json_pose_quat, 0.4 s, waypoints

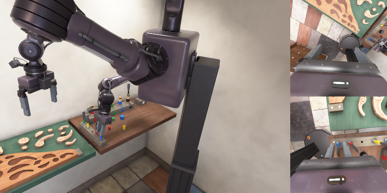R 383 -8 90, 9 19 -98, 91 -42 0, 27. L 427 308 400, 0 0 -100, 0 -100 0, 110. Base. Camera -122 764 765, 28 -86 -43, -93 -36 9
{"right": {"position": [0.383, -0.008, 0.090], "rotation": [0.055, -0.838, -0.536, -0.088], "gripper": 0.027}, "left": {"position": [0.427, 0.308, 0.400], "rotation": [0.000, 1.000, 0.000, -0.001], "gripper": 0.110}, "base": [0.000, 0.000, 0.000]}

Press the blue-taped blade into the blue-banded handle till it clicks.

{"right": {"position": [0.381, -0.013, 0.059]}, "left": {"position": [0.426, 0.308, 0.400]}}
